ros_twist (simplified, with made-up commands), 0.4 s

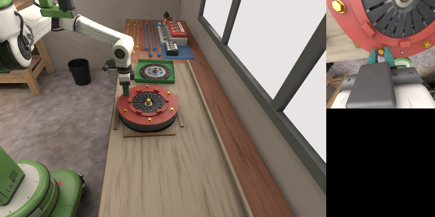R 583 297 113, 0 0 -100, 13 -99 0, 23. Base. Camera 734 -451 696, 4 73 -68, 100 0 6

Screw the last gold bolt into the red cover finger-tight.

twist: {linear: {x: 0.000, y: 0.000, z: 0.000}, angular: {x: 0.00, y: 0.00, z: 0.00}}
gripper: {position: 0.007}
cmd_vel: {linear: {x: 0.000, y: 0.000}, angular: {z: 0.000}}
